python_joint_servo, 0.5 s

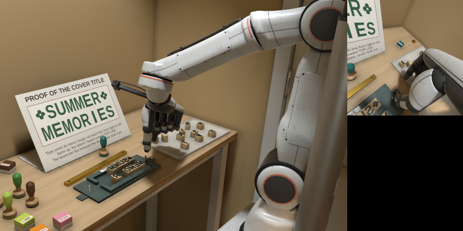R joints -14 -11 131 -63 63 90, 505 -12 69, 13 5 -99, 44 -90 2, 28, tips 21 32 177, 21 101 178, 9 62 105, -14 57 94, -30 56 84. Torso joints 372. Base. Camera -209 731 571, 60 -71 -37, -75 -66 5
arm.servo_j([-0.252, -0.191, 2.294, -1.100, 1.092, 1.576])
arm.gripper.move(0.028)
arm.move_thumb(0.021, 0.032, 0.177)
arm.move_index(0.021, 0.101, 0.178)
arm.move_middle(0.009, 0.062, 0.105)
arm.move_ring(-0.014, 0.057, 0.094)
arm.move_little(-0.030, 0.056, 0.084)
torso.move(0.372)
base.move(0.000, 0.000, 0.000)

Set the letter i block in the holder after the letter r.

arm.servo_j([0.174, -0.173, 2.275, -0.882, 0.629, 1.028])
arm.move_thumb(0.021, 0.032, 0.176)
arm.move_index(0.022, 0.100, 0.178)
arm.move_ring(-0.014, 0.057, 0.093)
arm.move_little(-0.030, 0.055, 0.084)
